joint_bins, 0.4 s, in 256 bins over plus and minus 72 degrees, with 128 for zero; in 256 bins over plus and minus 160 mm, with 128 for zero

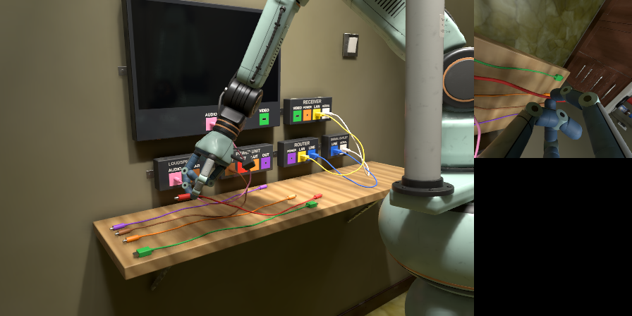R joints -40 35 117 -92 -23 46, 320 428 920, -1 57 -82, 0 82 57, 14, tips 0 28 102, 8 -1 142, -8 -1 142. Torso joints 312. Base. Camera -368 763 1171, 81 -54 -22, -56 -83 -1

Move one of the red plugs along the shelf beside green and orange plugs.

119 148 98 108 130 155 26 128 128 128 128 128 128 128 128 128 128 128 128 128
